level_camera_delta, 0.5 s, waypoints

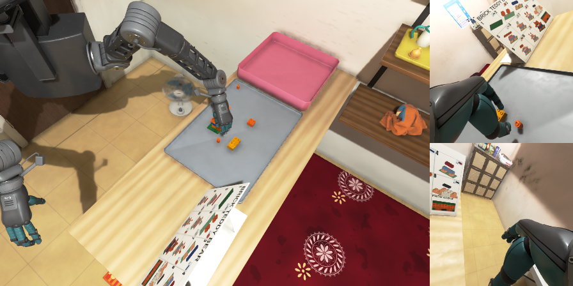R -470 770 220, 0 100 0, 21 0 -98, 96, tips 15 -12 123, 21 106 124, 4 106 125, -13 107 122. L 71 902 668, 1 100 1, -43 -1 90, 16, tips 15 -25 124, 16 -68 125, 6 -44 74, -10 -40 66. Base. Camera 1781, 5 83 55, 100 -5 0

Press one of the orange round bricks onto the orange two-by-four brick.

R500500500 L500543497500507500504t500502500i500498500m500500500r500500500
